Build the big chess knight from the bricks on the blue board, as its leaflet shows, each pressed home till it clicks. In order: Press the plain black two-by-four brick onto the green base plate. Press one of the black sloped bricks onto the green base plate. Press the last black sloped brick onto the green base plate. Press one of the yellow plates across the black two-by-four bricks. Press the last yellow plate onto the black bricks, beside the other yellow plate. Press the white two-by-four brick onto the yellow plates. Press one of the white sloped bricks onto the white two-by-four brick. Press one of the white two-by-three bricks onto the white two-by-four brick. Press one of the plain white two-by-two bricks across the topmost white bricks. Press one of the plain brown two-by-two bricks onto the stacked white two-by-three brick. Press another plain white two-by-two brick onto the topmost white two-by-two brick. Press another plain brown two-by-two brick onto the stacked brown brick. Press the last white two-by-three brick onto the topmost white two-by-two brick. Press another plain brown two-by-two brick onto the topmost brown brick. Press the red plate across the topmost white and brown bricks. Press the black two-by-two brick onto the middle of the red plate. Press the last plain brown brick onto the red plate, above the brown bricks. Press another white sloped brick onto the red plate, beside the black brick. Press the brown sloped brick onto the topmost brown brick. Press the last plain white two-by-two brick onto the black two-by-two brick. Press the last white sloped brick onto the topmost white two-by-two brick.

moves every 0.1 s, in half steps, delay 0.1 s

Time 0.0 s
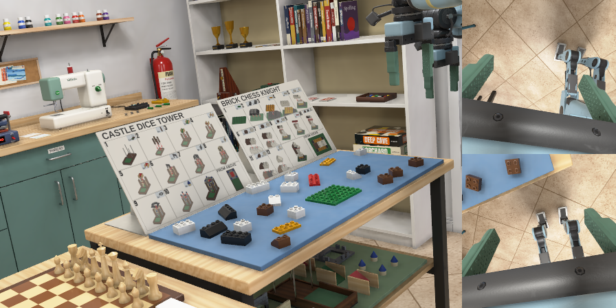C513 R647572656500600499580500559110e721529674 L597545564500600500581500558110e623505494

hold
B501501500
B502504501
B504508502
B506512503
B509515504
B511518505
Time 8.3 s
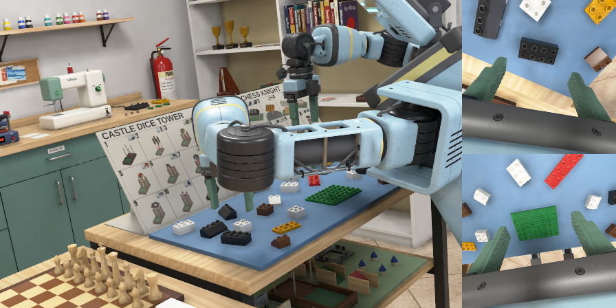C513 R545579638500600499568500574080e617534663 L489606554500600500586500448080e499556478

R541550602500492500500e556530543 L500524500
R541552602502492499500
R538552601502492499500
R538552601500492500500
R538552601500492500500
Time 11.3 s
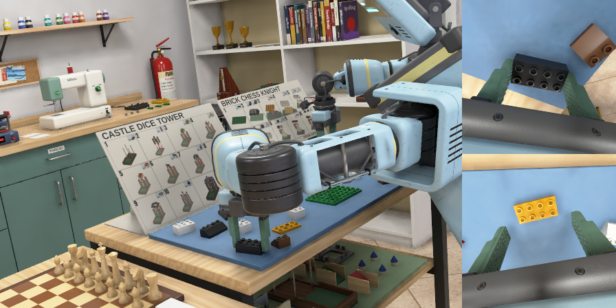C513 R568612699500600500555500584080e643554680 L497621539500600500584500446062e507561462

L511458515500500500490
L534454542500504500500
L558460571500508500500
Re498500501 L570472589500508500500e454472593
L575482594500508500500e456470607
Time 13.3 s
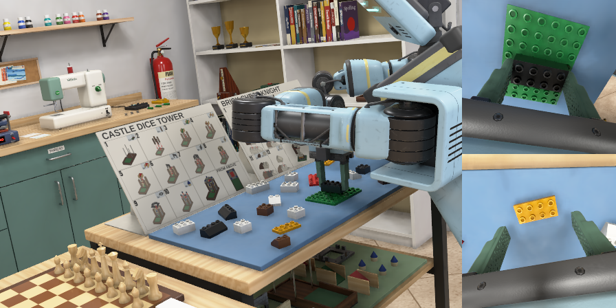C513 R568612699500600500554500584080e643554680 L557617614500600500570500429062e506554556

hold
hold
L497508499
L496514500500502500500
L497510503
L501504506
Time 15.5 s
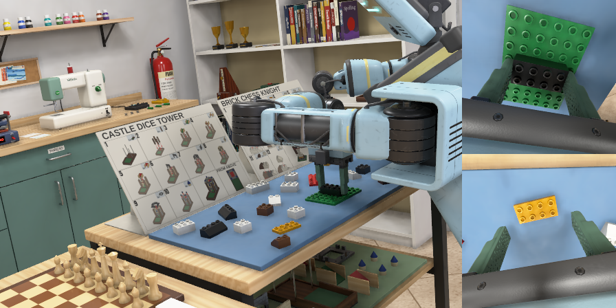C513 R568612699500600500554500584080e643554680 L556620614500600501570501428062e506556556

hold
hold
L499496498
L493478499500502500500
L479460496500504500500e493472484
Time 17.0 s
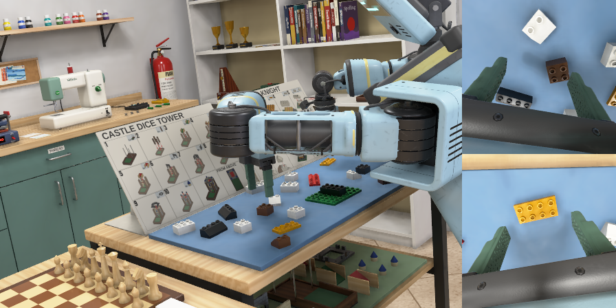C513 R568612699500600500554500584080e643554680 L504612604500600500542500409079e494554528

L416508483501514502500e496502482
L445510489501508502500
L474506496
hold
hold
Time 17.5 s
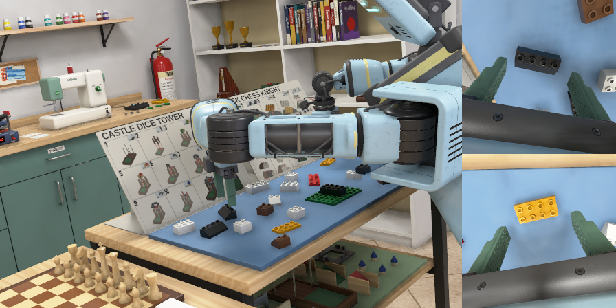C513 R568612699500600500554500584080e643554680 L484613600500600500532500405079e493555524

L500500500
L500504500
L499520503
L500538504
L502540504
L501532502
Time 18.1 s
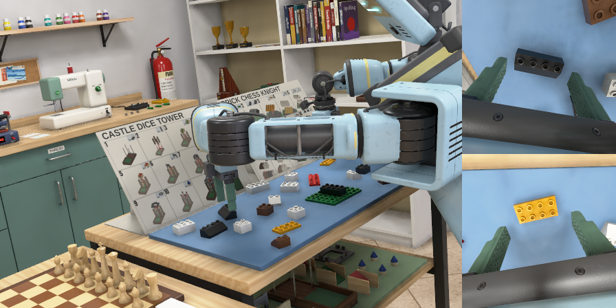C513 R568612699500600500554500584080e643554680 L484617601500600500532500405079e493558524

L500518500
hold
hold
L500500500500500500460
L500500500500500500460
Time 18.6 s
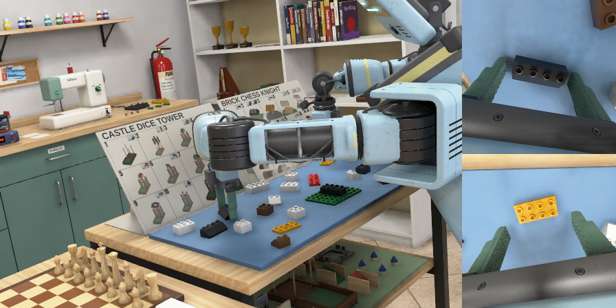C513 R568612699500600500554500584080e643554680 L484622601500600500532500405079e493560524

L500500500500500500460
L500500500500500500460
L503496501500500500490
L512480501500498500490
L528462503500496500490
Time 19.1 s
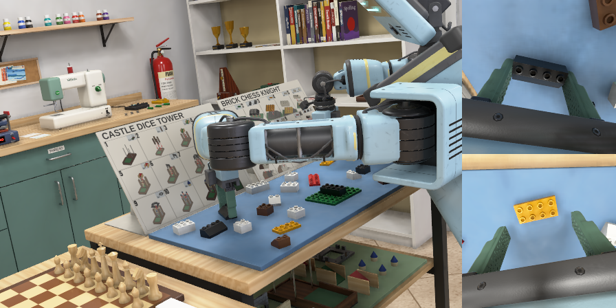C513 R568612699500600500554500584080e643554680 L485621601500600500532500405062e493560525

L565460508500488500500e502472505
L604466513500480500500
L625474515500476500500
L628482513499474498500
L629488515499474498500e512482543
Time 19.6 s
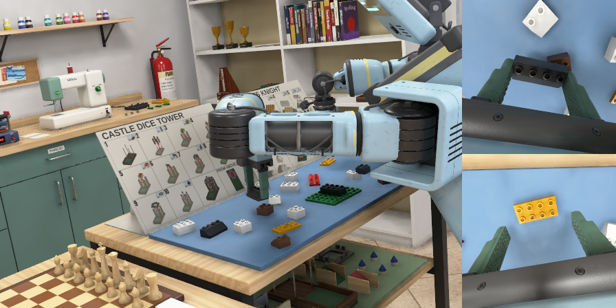C513 R568613699500600500554500584080e643554680 L509612604499600501547501412062e494554527

L629492515499474498500
L629496515499474498500
L625504515499476498500
L603516511500482500500e528496562
L574526509500486500500
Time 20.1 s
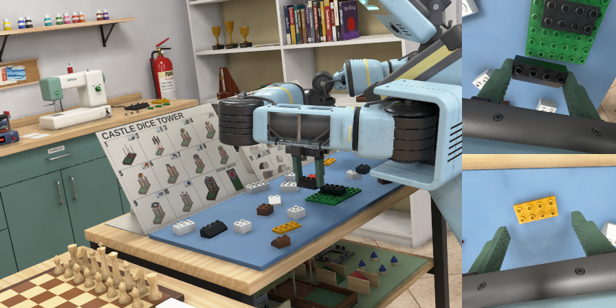C513 R568613699500600500554500584080e643554680 L543611608499600500566500425062e499551542

L538532503
L512534501
L500522500
hold
hold
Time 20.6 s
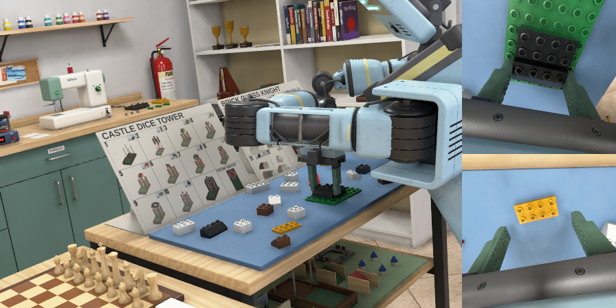C513 R568612699500600500554500584080e643554680 L550618609499600500569500428062e502554549

L502504499
L502510499
L503508503
L503504507
L500504504
L496502502
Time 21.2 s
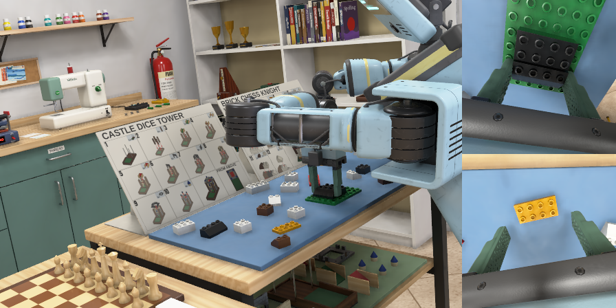C513 R568612699500600500554500584080e643553680 L551619609499600500569500428062e503555550

L497502497
L498504495
L499518498
L500532500500500500500
L500534500
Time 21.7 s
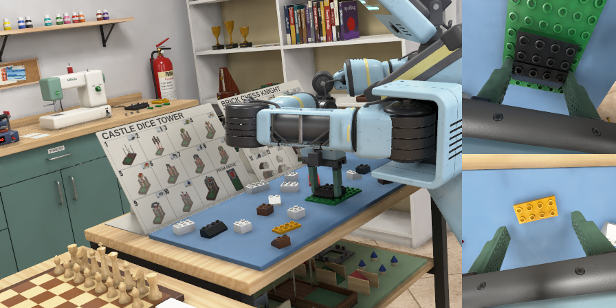C513 R568612699500600500554500584080e643553680 L551619609499600500569501428062e502555550

L500526500
L500516500
L500504500
L500502500
hold
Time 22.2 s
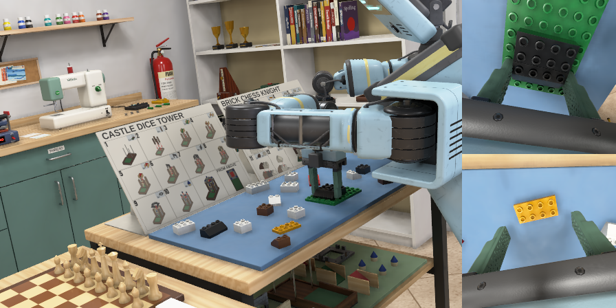C513 R568613699500600500554500584080e643554680 L551620609499600501569501428062e502556550

hold
hold
L500502500499500498517
hold
hold
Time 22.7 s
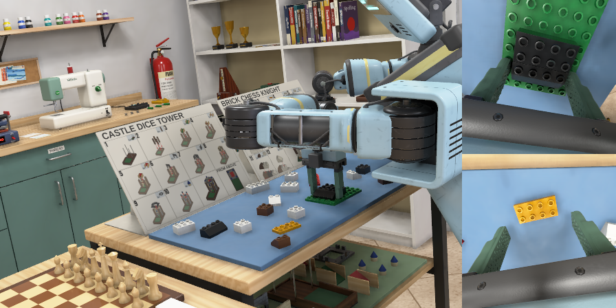C513 R568612699500600500554500584080e643553680 L551620609500600500569500428078e502556549

hold
L499496498
L492478497500502500500
L479460492500508500500
L445466474500530500500e477480449
L411480457500552500500e466490419
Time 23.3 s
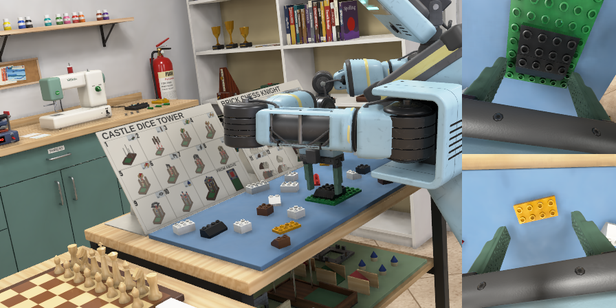C513 R568612699500600500554500584080e643553680 L549616608500600500568500426079e501554547

L396490448498560501500e467498407
Re499500498 L394492449498562501500e471502410
L395494451500564500500e479502409
L394498449498564501500e484510415
L391490452501564502500e492502423
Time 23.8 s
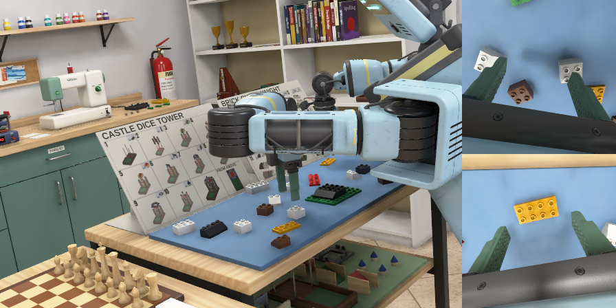C513 R568613699500600500554500584080e643554680 L522613595501600500519500402079e494553523

L394498449500564500500e495508425
L394498449500564500500e499504435
L396504448498564501500e502506445
L397500450501564502500
L402504452501560502500
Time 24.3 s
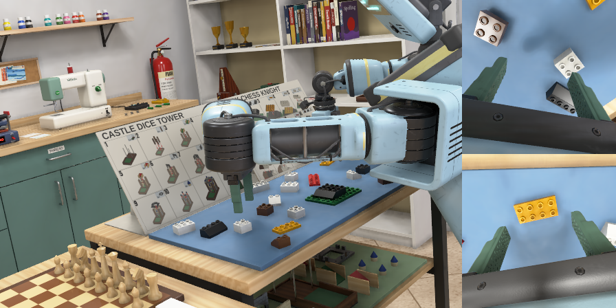C513 R568612699500600500554500584080e643554680 L493612581500600500460500408079e493555504

L425508463498540501500
L451508478498522501500
L476506491
hold
hold
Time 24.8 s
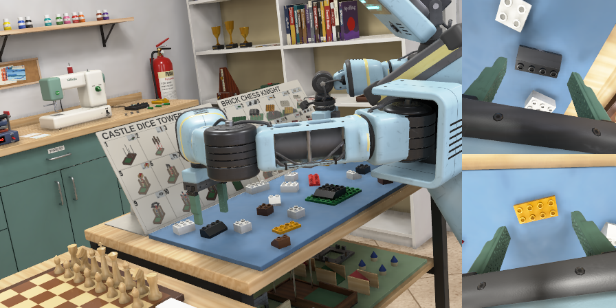C513 R568613699500600500554500584080e643554680 L475613572500600500433500426079e493557498

hold
hold
L501520502500502500500
L502538504
L501540502500502500500
L498530501
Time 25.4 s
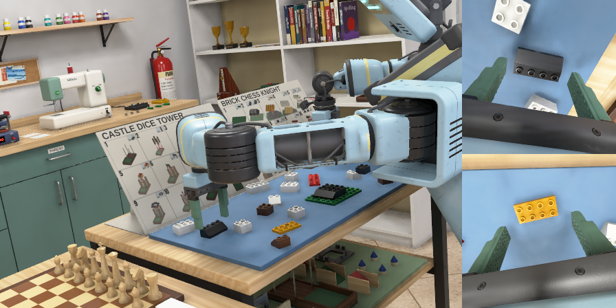C513 R568612699500600500554500584080e643554680 L475617573500600500432500426079e493558498

L500516500
hold
hold
hold
L498500501500500500460
L500500500500500500460
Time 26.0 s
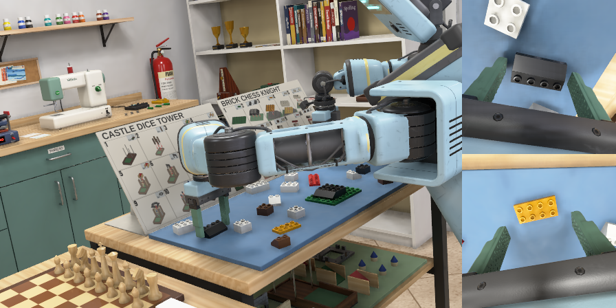C513 R568612699500600500554500584080e643554680 L475621573500600500432500427079e493560498

L501500502500500500460
L500500500500500500490
L503490503500498500490e500488500
L511470506500494500490
L538458520500482500500
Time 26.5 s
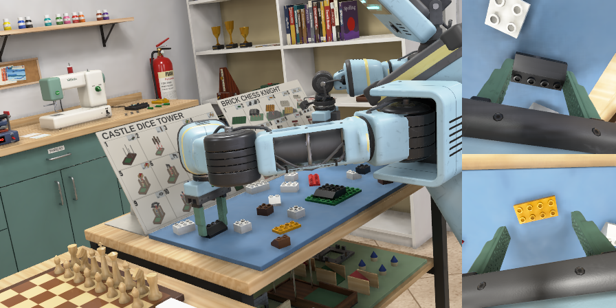C513 R568613699500600500554500584080e643554680 L475621573500600500432500426062e493559498

L573456540500464500500
L598460553500452500500
Re500500500 L606466556500450500500e499478551
L606472556500448500500e500476559
L607474558501446497500e504478573
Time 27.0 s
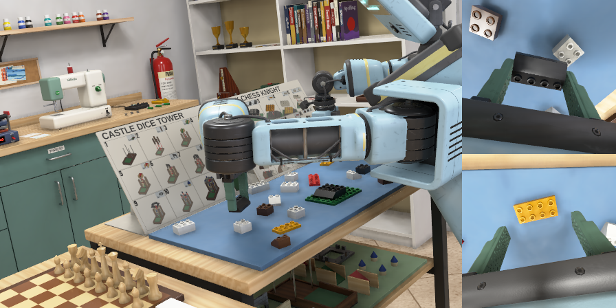C513 R568612699500600500554500584080e643554680 L495610584499600500460500408062e493554507

L607478559501446497500e506480578
L609480559500446500500e513478584
L611486558500446500500e519484592
Re500498500 L609488559502446499500e525482592
L609494559501446497500e533484593
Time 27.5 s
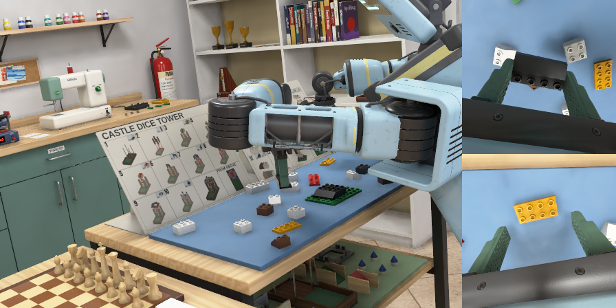C513 R568612699500600500554500584080e643554680 L525604600499600500510500400062e495548529

L609498559499448498500e540488596
L609508559500448500500e550490598
L604524557502446499500e554498592
L586540545502454499500
L552552529502468499500
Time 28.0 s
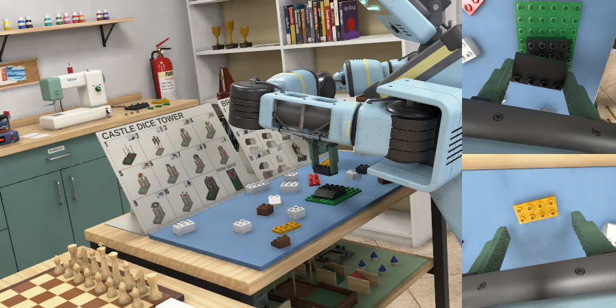C513 R568613699500600500554500584080e643554680 L555606616500600500557500418062e507545555

L526556515502482499500
L507544506
L500530500500498500500
L499514498
hold
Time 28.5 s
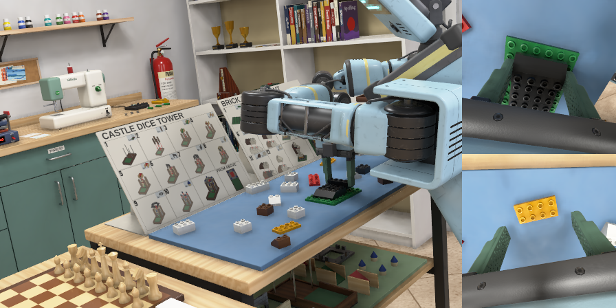C513 R568613699500600500554500584080e643553680 L562618620500600500569500428062e512552563

hold
R496528500 L497504499
R491554500 L495508498500502500500
R494560501499498498500 L494508496
R496546500 L495506494
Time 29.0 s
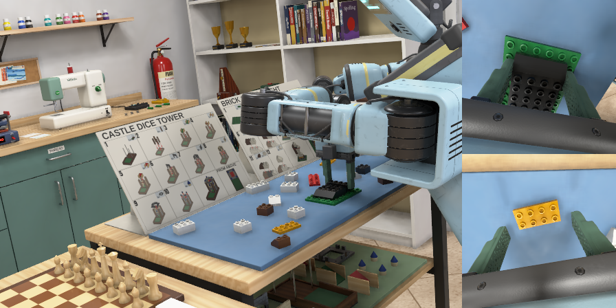C513 R567618699500600500554500584080e642556680 L562619620500600500569500428062e511553562

R497526499 L499506494
L504504498
L503504503
L500506504
L500520504
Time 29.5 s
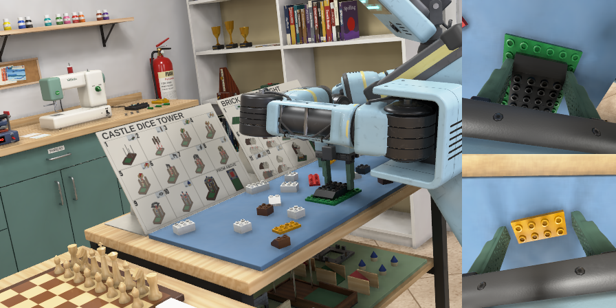C513 R567624699500600500553500585080e640559679 L561619619500600500569500428062e511553562

R501502502 L500534500
L500534500
L500528500e501504502
L500518500e501502502
L500506500e500500500
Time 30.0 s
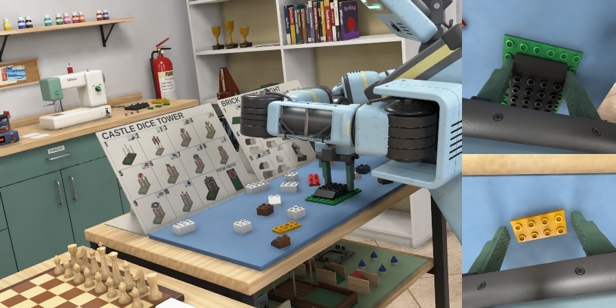C513 R567624699500600500553500585080e641559679 L561620619500600500569500428062e511553562

L500504500
hold
hold
R500500500502500499460 L500504500500500500517
R500500500502500499460
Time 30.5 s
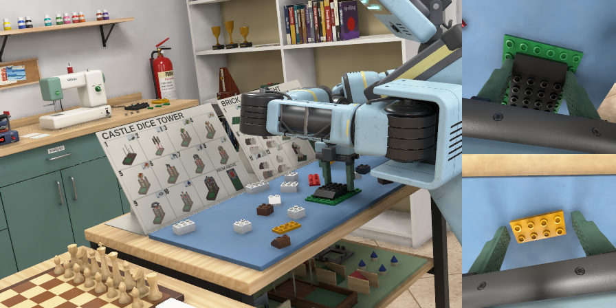C513 R567624699500600500553500585080e641559679 L561620619500600500569500428062e511552562

R500502500500500500460 L501500502
R501502502500500500460
R500498500500500500490 L500496500
R499482492500500500490 L494478492500496500500
R496466476500502500490 L484460479500488500500
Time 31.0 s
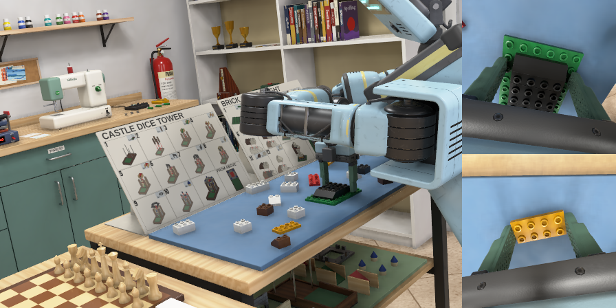C513 R567624699500600500553500585063e641559679 L562620619500600500569500428079e511552562

R488462439500504500500 L463464451500468500500
R482470405500508500500 L442480425500446500500
R479480389500510500500e489480496 L431488413500434500500e448484403
R479484384500510500500 L430492411499432498500e453486394
R481486384500510500500 L432494412499434498500e460492391
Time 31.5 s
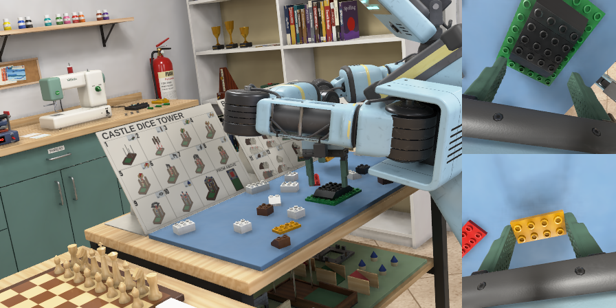C513 R563616680500600501558499582062e640554679 L550613604500600500590501457079e501547546

R481488384498510501500 L432496412500434500500e467500386
R481490384497510499500 L431498413498434501500e475504384
R478492383497510499500 L432500412497434499500e484506380
R478494383500510500500 L432500412500434500500e495510380
R481496384500510500500 L434502416500438500500e503512378
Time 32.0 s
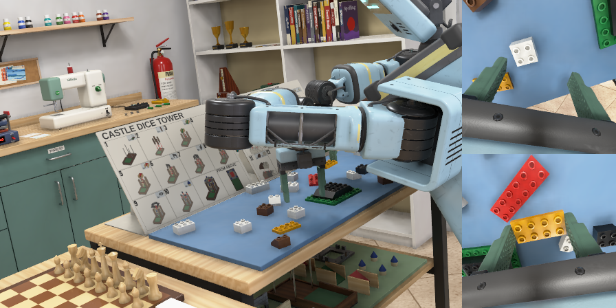C513 R558613648501600500566499576062e630551675 L531612580500600500598500520079e493547513

R480496386500510500500 L448506431498454501500
R483504394500510500500 L464510453498474501500
R486508423 L481506478500488500500
R492516453498502501500
R497512479 L500500500
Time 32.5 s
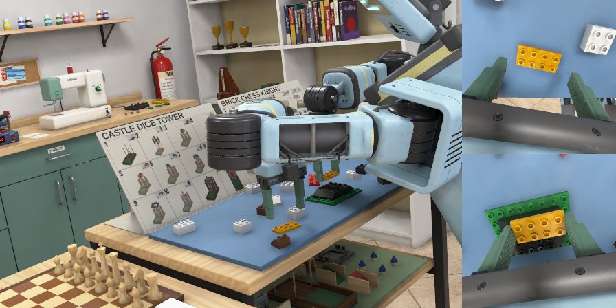C513 R554613620501600501572499570062e615550666 L519613564500600501584499554079e495551491

L501500502498502501500
hold
L500500500
R498500501 L498504501
R497504499 L498524501
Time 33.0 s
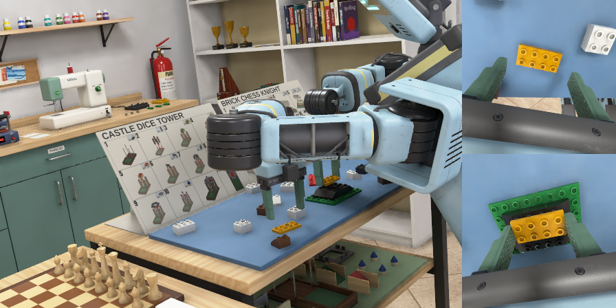C513 R554615617500600500572500570062e613551665 L519613564500600500585500553079e495551491

R497508497500498500500 L496544502
R497510499 L496546502500502500500
R500510500 L498536501
R498508501 L501520502
R496504502
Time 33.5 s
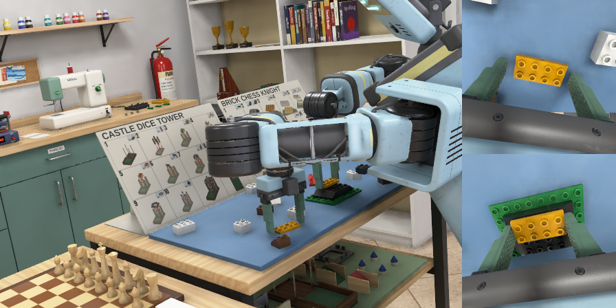C513 R553616617500600500571500570062e613552664 L519622565500600500585500553079e494555493

R497502499
R498500496
R503500497
R507504501
R503518503
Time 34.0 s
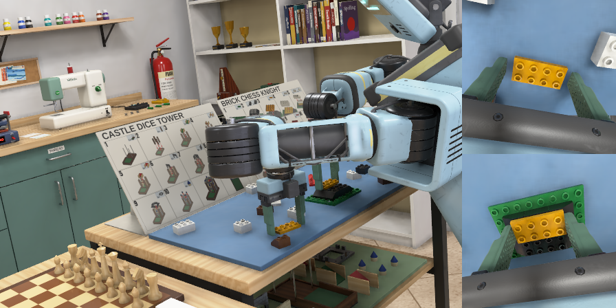C513 R553617616500600500571500570062e612552664 L519623565500600500585500553079e494555493

R499532503
R499532503
R499526503
R499514503
R499504503
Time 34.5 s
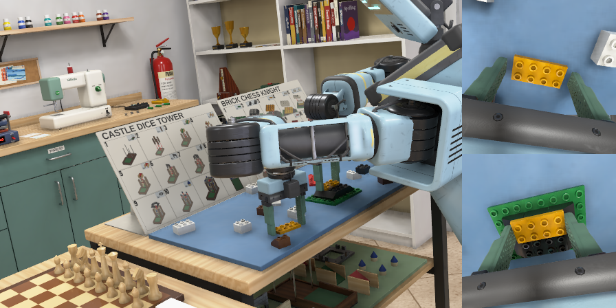C513 R553618616500600500571500570062e613553664 L519623565500600500585500553079e494555493

R499500503
hold
hold
hold
R500500500500500500515 L500500500500500500460
L500500500500500500460
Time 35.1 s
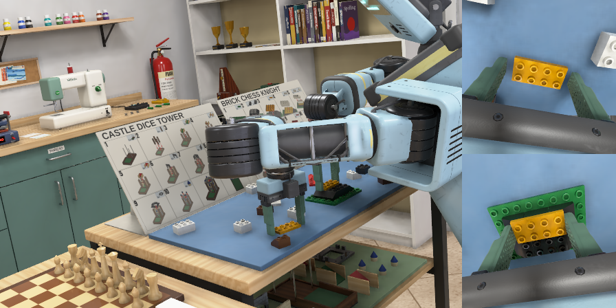C513 R553618616500600500571500570063e613553664 L519623565500600500585500553079e494555493

L500500500500500500460
L500500500500500500460
L500500500500500500490
L500500500500500500490
R503490507 L503488503500498500490
R509472520500502500500e518480512 L508466508
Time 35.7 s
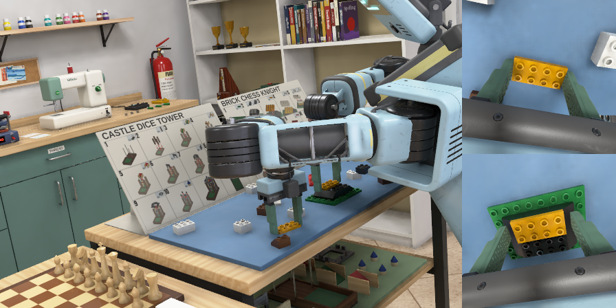C513 R553618616500600500571500570078e613553664 L519623565500600500585500553063e494555493

R523466547500506500500e540474526 L527452532500496500500e496468539
R541476582500508500500e570484543 L556452563500492500500e494460590
R552486608500510500500e588494551 L576462587500488500500e498464623
R558494616499512498500e594500548 L584474596500488500500e509470638
R558496614499512498500 L586482595500488500500e521474640
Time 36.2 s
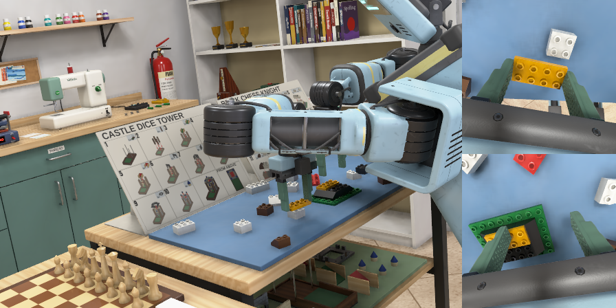C513 R561611633500600500575500566078e627549673 L530613577500600500581500558063e493548510

R555496613500512500500 L586488595502488499500e532484635
R555500613500512500500 L586498595502488499500e543492630
R556502615500512500500 L584506596502488499500e549498620
R556502615500512500500 L571514580502490499500
R557502613502512499500 L547526551
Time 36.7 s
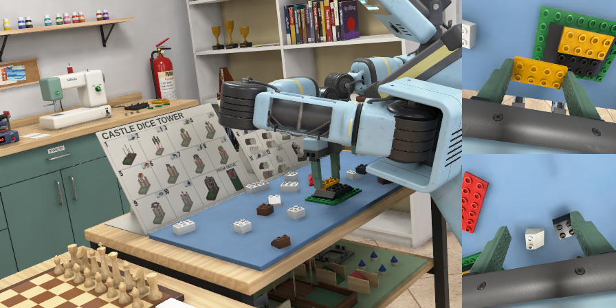C513 R576611665500600499582500557078e651550681 L553610603500600500574501567063e503543546

R556504611502512499500 L522526525502498499500
R554504612502512499500
R554506612500512500500
R553510610500512500500e530504500
R546512593500510500500
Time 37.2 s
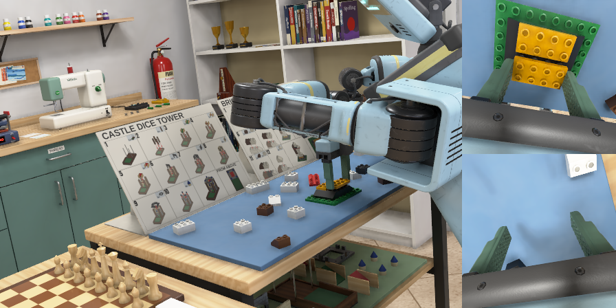C513 R591612696500600500588500547078e667553683 L559615611500600500572500569063e507546555

R532510567502506499500
R519510538502504499500
R507504515
hold
hold
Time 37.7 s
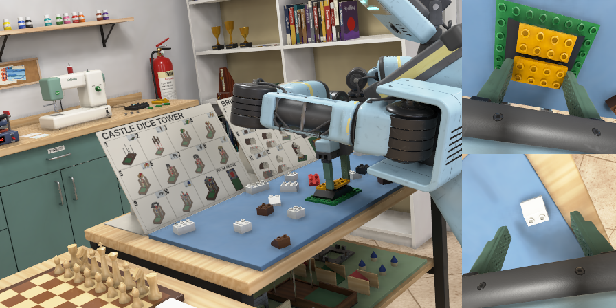C513 R599615712500600500591500542078e670555683 L559615611500600500572500569063e507546555

hold
hold
L499506503
L499510503
L495508504
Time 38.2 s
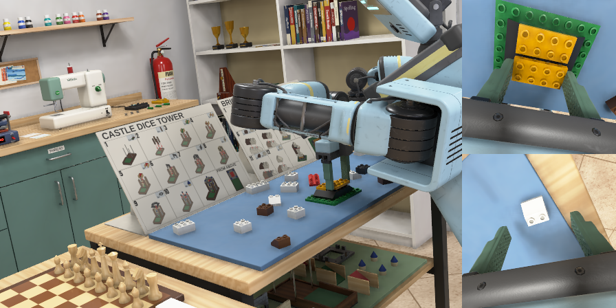C513 R599615712500600500591500542078e670555683 L559615611500600500572500569063e507546555

L494504505
L496502500
L498502496
L503502497
L506504499
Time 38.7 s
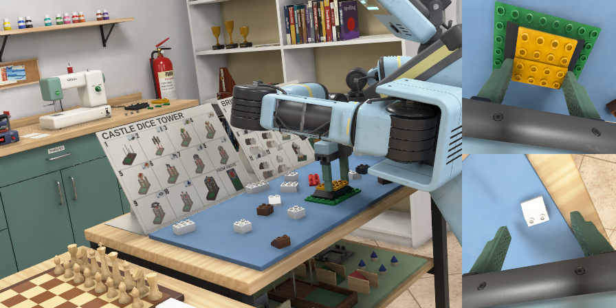C513 R599615712500600500591500542078e670554682 L559616611500600501572500569063e507547555

L504518500
L502532499
L500534500
L500526500
L500516500
